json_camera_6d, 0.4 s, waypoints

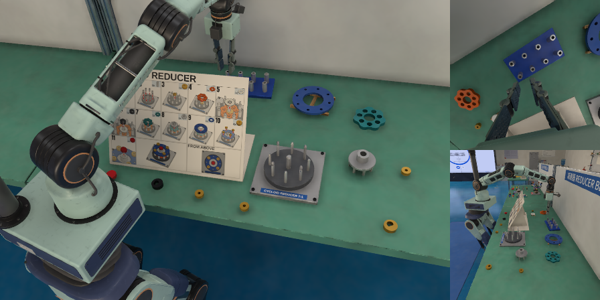R 3 -281 1482, 7 68 73, 88 30 -37, 28. Base. Camera 1024, -8 -67 -74
{"arm": {"position": [0.003, -0.281, 1.482], "rotation": [0.467, -0.669, 0.578, 0.881, 0.298, -0.367], "gripper": 0.028}, "base": [0.000, 0.000, 0.000]}

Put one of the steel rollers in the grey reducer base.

{"arm": {"position": [0.000, -0.275, 1.514], "rotation": [0.465, -0.677, 0.571, 0.882, 0.296, -0.367], "gripper": 0.028}, "base": [0.000, 0.000, 0.000]}
